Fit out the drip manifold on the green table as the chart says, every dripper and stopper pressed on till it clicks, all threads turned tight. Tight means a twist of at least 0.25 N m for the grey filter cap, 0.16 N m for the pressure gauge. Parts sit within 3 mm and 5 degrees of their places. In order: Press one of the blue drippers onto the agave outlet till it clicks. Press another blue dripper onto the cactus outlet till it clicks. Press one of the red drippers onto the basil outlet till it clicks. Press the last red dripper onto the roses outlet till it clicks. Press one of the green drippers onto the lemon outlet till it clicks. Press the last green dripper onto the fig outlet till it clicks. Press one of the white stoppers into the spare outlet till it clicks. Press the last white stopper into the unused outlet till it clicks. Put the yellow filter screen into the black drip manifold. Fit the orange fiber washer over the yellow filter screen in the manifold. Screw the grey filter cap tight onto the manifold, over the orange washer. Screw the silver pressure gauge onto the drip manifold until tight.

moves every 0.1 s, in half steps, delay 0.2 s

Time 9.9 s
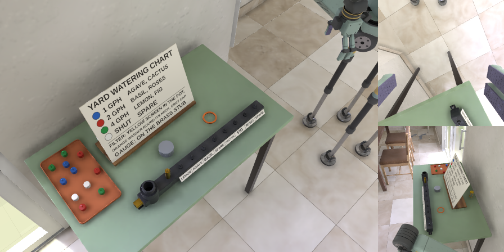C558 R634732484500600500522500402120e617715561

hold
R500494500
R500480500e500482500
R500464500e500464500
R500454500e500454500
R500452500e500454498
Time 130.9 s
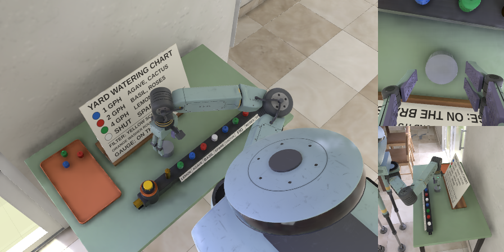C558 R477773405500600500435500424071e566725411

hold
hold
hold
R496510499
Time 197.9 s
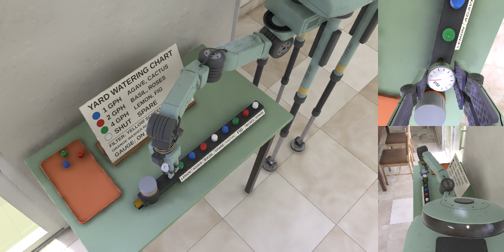C558 R479759374500600500580500440039e516723453

R500500500500606500500e499506494
R500500500500608500500
R500500500500610500500
R500500500500610498500
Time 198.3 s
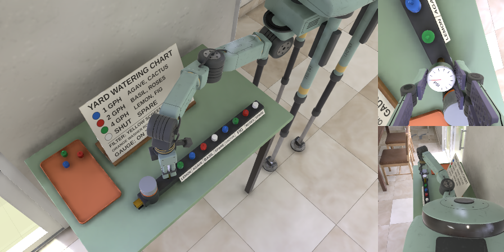C558 R479759374500600500521500402039e516724452

R500500500500608500500
R500500500500606500500
R500500500500610500500
R500500500500608500500
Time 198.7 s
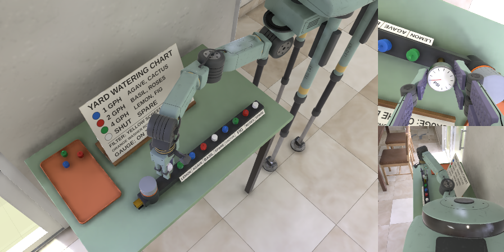C558 R479759374500600500441500419039e516724452

R500500500500608500500
R500500500500606500500
R500500500500606500500
R500500500500610500500
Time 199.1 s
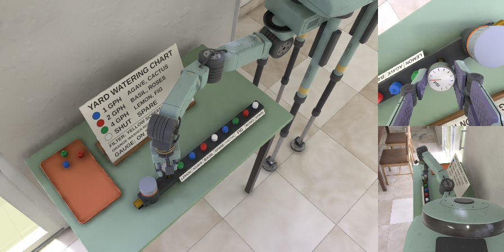C558 R479759374500600500401500489039e516724452

R500500500500610500500
R500500500500610500500
R500500500498610500500
R500500500498608500500
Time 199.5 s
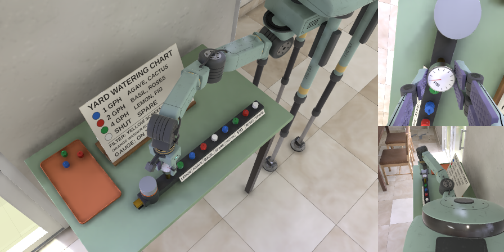C558 R479760374500600500425500566039e516723452

R500500500500608500500
R500500500500608500500
R500500500498608500500
R500500500498608500500
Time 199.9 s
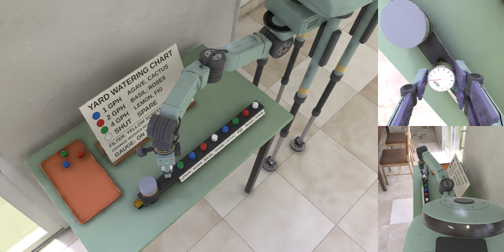C558 R479760374500600500498500600039e516723452

R500500500498610500500
R502500500498608500500
R502500500498608500500
R500500500500608500500e498508500
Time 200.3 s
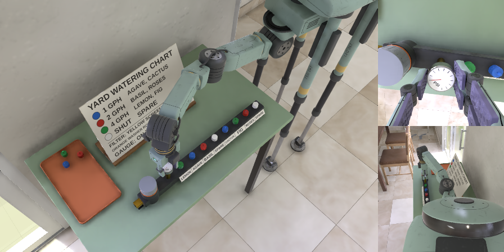C558 R479760374500600500573500569039e516723452

R500500500500608500500
R500500500500584500500
R500500500500540500500
hold
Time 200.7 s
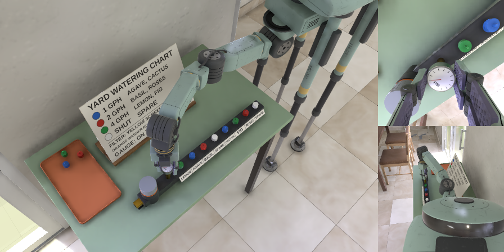C558 R479760374500600500600500495039e516724452

hold
R502500500500500500512
hold
hold
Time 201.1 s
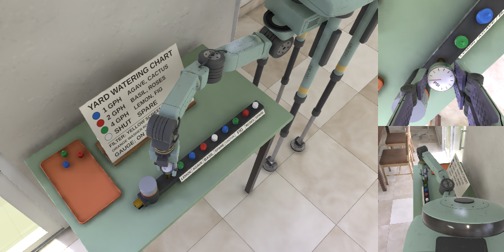C558 R479760374500600500599500486039e516724452

hold
R498500500
hold
R500500500500492500500
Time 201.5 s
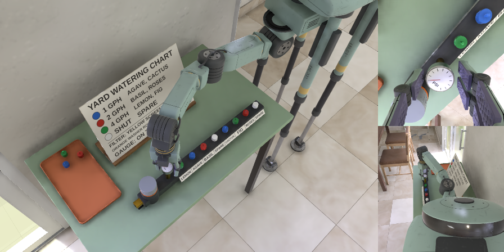C558 R479760374500600500599500486051e516724452

R500500500500454500500
R500500500500414500500
R500500500500396500500
R500500500500390500500
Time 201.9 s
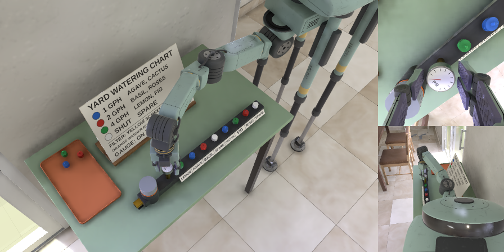C558 R479760374500600500599500510051e516724452

R500500500500392500500
R500500498500392500500
R500500498498392500500
R500500500498392500500
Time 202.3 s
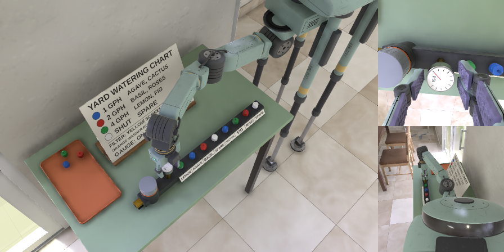C558 R479760374500600500560499580051e516724452

R500500502500392500500
R500500500500390502500
R500500500500392502500
R500500502500394500500
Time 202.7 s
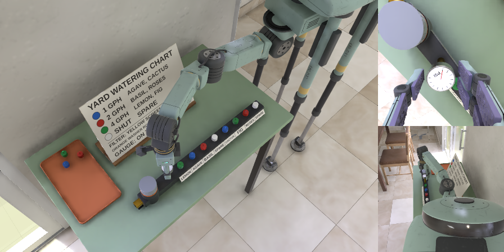C558 R479760374500600500481500598051e516724452

R500500500500390500500
R500500500500392500500
R500500500500390500500
R500500500500390500500
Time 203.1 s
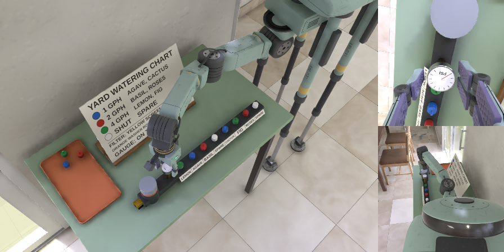C558 R479760374500600500415500553051e515724453

R500500500500392500500
R500500500500392500500
R500500500500390500500
R500500500500392500500
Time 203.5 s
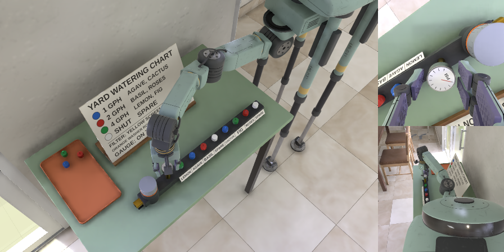C558 R479760374500600500404500473051e515723453

R500500500500392500500
R500500500500390502500
R500500500500390502500
R500500500500392500500
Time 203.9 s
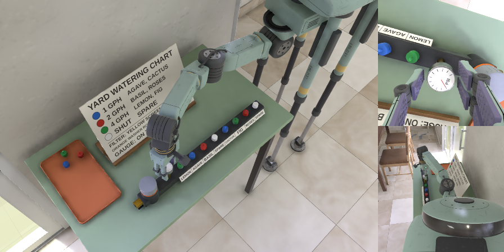C558 R479760374500600500455500411051e516723452

R500500500500390500500
R500500500500390500500
R500500500500392500500
R500500500500400500500
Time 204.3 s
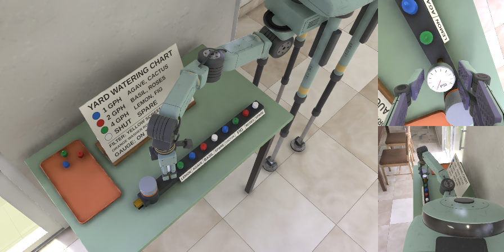C558 R479760374500600500536500407051e515723453

R500500500500438500500
hold
hold
hold
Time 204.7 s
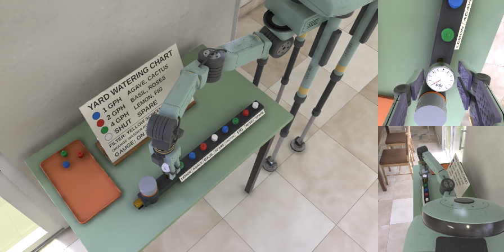C558 R479760374500600500581499442051e515723453

R500500500500500500460
R500500500500500500460
R500500500500500500460
R500500500500500500460
R500500500500500500490
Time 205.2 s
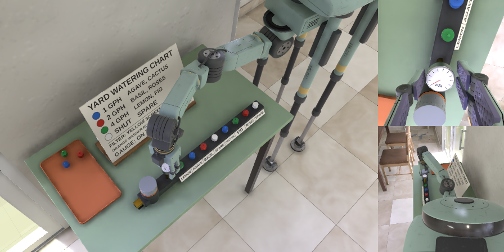C558 R479760374500600500581499442043e515723453

R500500500500500500490
R500500500500500500490
hold
R500500498500524500500
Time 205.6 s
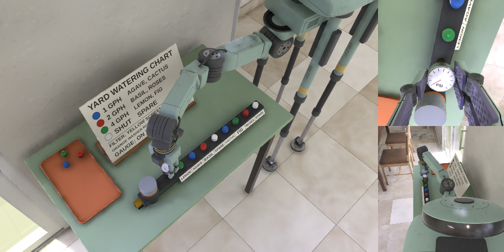C558 R479760374500600500581500442039e515723453

R500502498500568500500
R500502498500600500500
R500502500500610500500
R500502500500608500500
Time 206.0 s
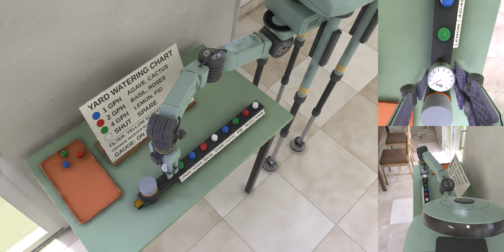C558 R479760374500600500566500425038e516723453

R500502500500608500500e501508496
R500502500500608500500
R500502500500608500500
R500502500500608500500
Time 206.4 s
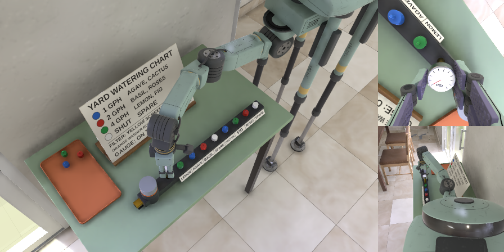C558 R479760374500600500488500401038e515724453

R500502500500610498500
R500502500500608498500
R500502500500608500500
R500502500500610500500
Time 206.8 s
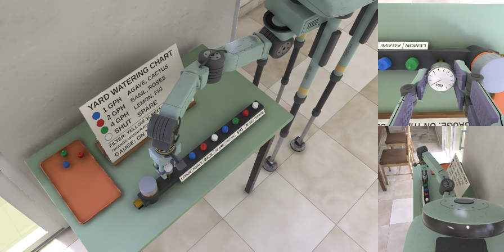C558 R479760374500600500419500442038e516724452

R500502500500610498500
R500502500500608500500
R500502500500610500500
R500502500500610500500
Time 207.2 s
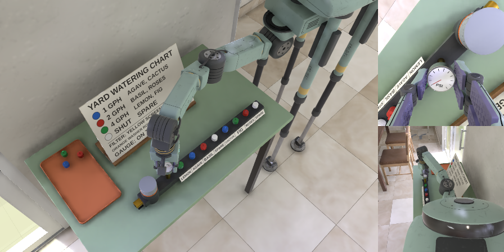C558 R479760374500600500402500520038e516724452

R500502500500608500500
R500502500498610500500
R502502500498610500500
R502502500500610500500
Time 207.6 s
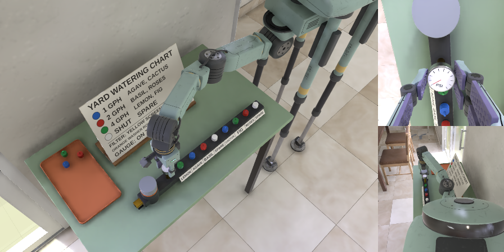C558 R479760374500600500448500586038e516724452

R502502500498606498500
R500502500498610500500
R502502500500608500500
R502502500500608500500
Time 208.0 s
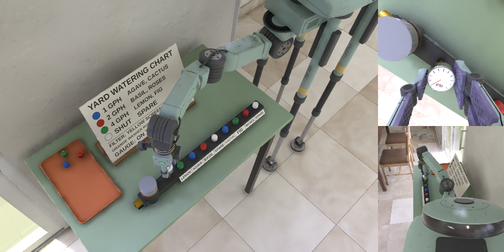C558 R479760374500600500529500596038e516723452

R502502500500608500500
R502502500500610500500
R502502500500610500500e495508503
R500502500500584500500
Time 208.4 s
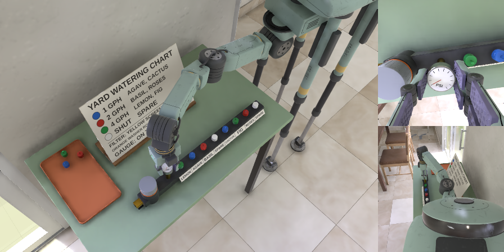C558 R479760374500600500590500544038e516723452

R500502500500538500500
hold
hold
R502502498500500500512
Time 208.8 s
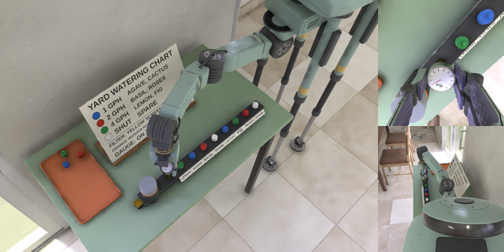C558 R479760374500600500599500487038e516724452

hold
hold
hold
R498498502500492500500
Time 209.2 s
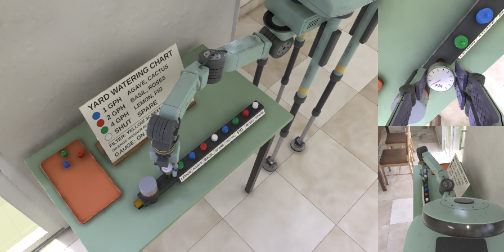C558 R479760374500600500599500486044e516724452

R498498502500456500500
R500500500500416500500
R500500498500400500500
R500500500500394500500
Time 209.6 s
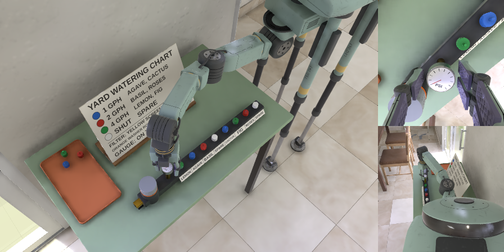C558 R479760374500600500600500501051e516724452

R500500500498394500500
R500500500498398500500
R500500500500396500500
R500500500500396500500
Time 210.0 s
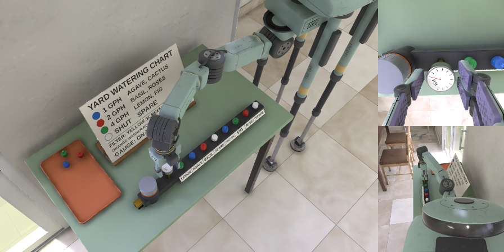C558 R479760374500600500570500571051e516724452

R500498500500398500500
R500498500500394502500
R500500500500396502500
R500500500500404500500
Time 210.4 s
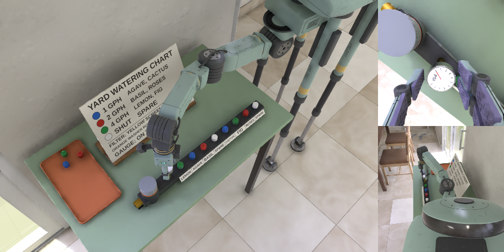C558 R479760374500600500499500600051e516724452

R500500500500442500500
R500500500500478500500
hold
hold
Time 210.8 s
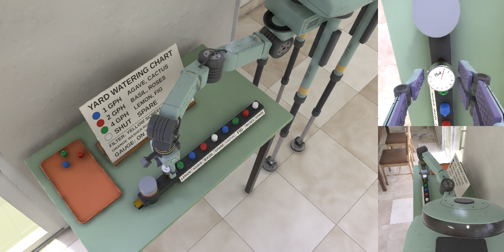C558 R479760374500600500438500578051e516724453

R500500500500502500460
R500500500500502500460
R500500500500500500460
R500500500500500500460
